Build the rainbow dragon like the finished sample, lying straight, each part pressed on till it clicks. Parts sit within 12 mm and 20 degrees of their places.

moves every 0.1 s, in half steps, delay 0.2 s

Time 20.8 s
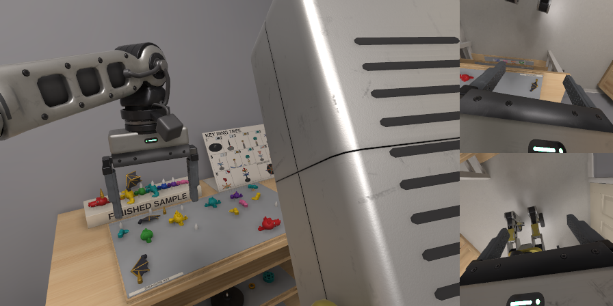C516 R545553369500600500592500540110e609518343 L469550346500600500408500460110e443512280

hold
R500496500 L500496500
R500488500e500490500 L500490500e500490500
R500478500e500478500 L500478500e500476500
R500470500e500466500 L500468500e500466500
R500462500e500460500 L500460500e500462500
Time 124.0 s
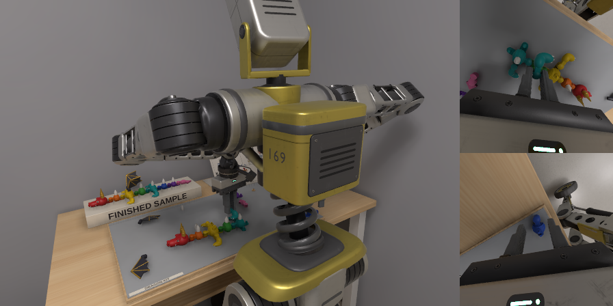C516 R574615470500600500523500403043e635522462 L497608447500600500422500437016e428544420

L518544500500516500500
L506542500
L500534500
L500524500
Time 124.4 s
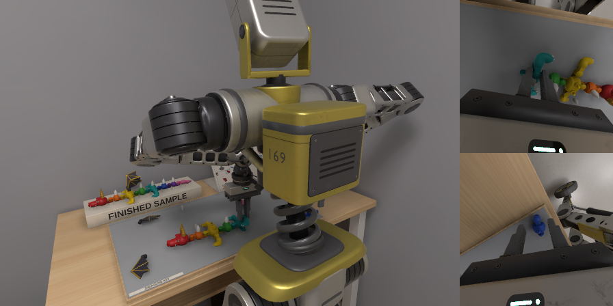C516 R574615470500600500523500403043e635522462 L505616447500600499410499457016e438547426

L500512500
hold
hold
L500504500
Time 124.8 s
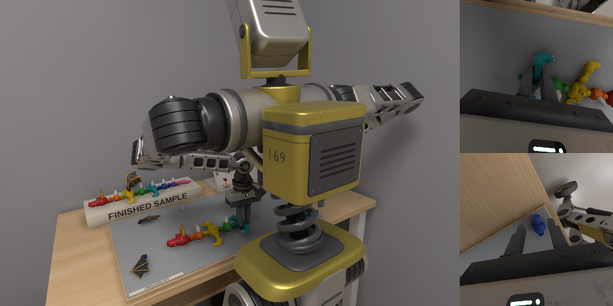C516 R574615470500600500523500403043e635522462 L505621447500600500410500457016e439550425

L500510500500502500500
L500512500
L499514501
L500512500
L500508500
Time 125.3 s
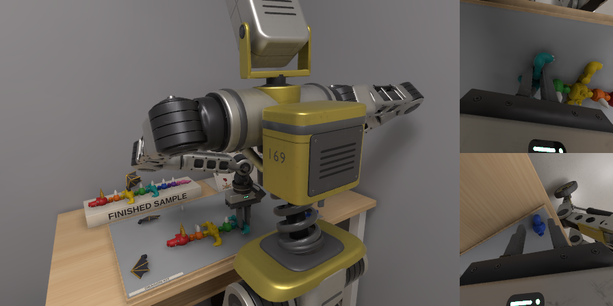C516 R574615470500600500523500403043e635522462 L505622447500600499409500458016e439550425

L500508500
L500512500
L500514500
L500520500
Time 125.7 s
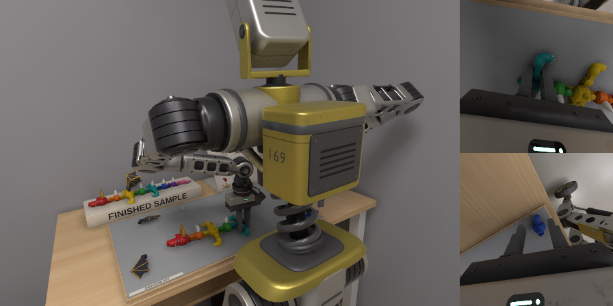C516 R574615470500600500523500403043e635522462 L505625447500600500409500457016e439551424

L500526500
L499530499
L499530499
L499528499
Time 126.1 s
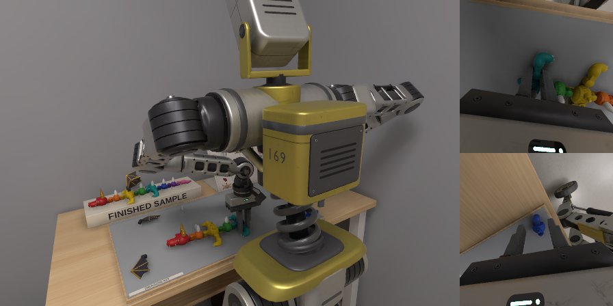C516 R574615470500600500523500403043e634522462 L505625448500600500409500458016e440552425

L499518499
L499506499
L500496500
L500490500
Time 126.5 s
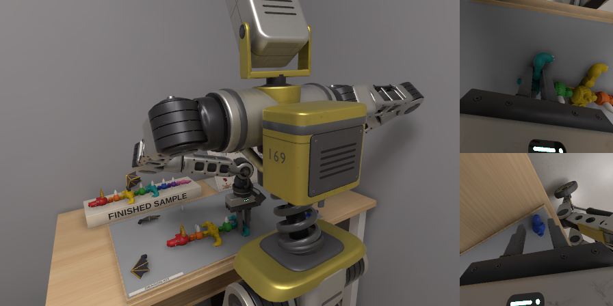C516 R574615470500600500523500403043e634522462 L505625448500600500409500458016e440552424

L500490500
hold
L500498500501500501500
hold
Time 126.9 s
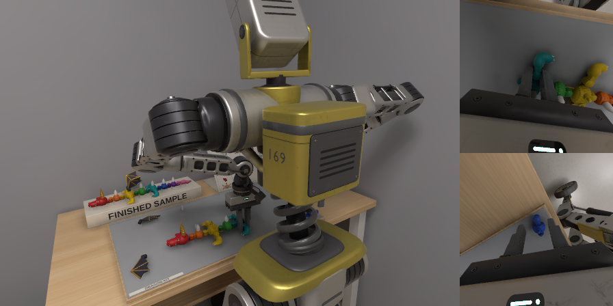C516 R574615470500600500523500403043e635522462 L505624447500600500409500457016e439551425

hold
R499512499 L500504500
R499524499 L500508500
R500534497 L500508500
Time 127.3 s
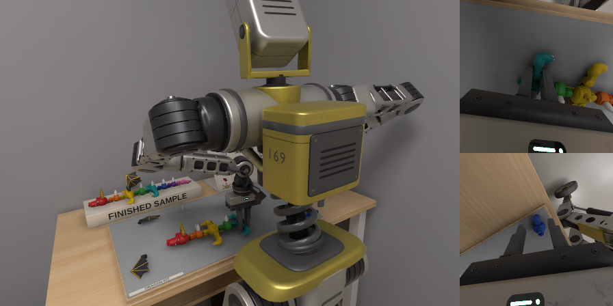C516 R574615470500600500523500403043e635522462 L505624448500600500409500457016e439551425

R500536500
R500530500
R500520500
R500512500
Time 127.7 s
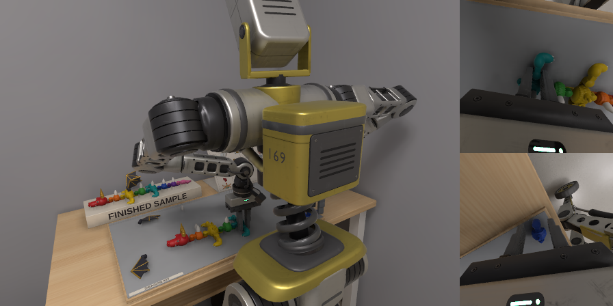C516 R574623470500600500523500403043e632524466 L505625447500600500409500458016e440552424

R500508500500500500460 L500500500500500500527
R500504500500498500460
R500500500500498500476
R500500500500500500500
